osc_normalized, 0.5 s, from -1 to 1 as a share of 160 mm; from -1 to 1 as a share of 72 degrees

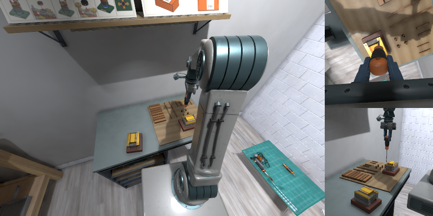R 488 -109 284, -1 0 -100, 98 -21 -1, 31. Base. Camera 2 137 748, 67 -11 -73, -17 -99 0

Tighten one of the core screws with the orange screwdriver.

[0.000, -0.003, 0.000, -0.005, -0.004, 0.771, 0.61, 0.000, 0.000, 0.000]
